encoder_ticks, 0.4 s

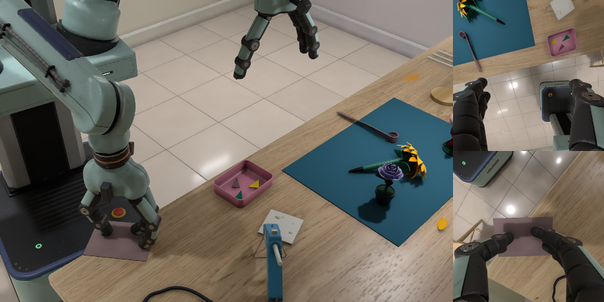R joints -20 64 -8 62 -33 71 -41, 720 -28 23, 1 1 -100, 71 71 1, 43, tips 0 -40 176, 15 13 178, -15 39 178. L joints -4 28 -16 77 -38 86 58, 629 383 229, 0 0 -100, 0 -100 0, 152, tips 0 92 177, 15 -91 178, -15 -91 178. Torso joints 402. Camera 1375 -238 745, -65 43 -62, 55 84 1
1817,2771,1961,2754,1668,2858,1585,43,0,-40,176,15,13,178,-15,39,178,2002,2371,1864,2921,1618,3030,2712,152,0,92,177,15,-91,178,-15,-91,178,402

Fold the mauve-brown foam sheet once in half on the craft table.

1767,2814,1905,2696,1621,2948,1621,43,0,-40,176,15,12,178,-15,39,178,2001,2371,1864,2922,1617,3030,2713,152,0,92,177,15,-91,178,-15,-91,178,402
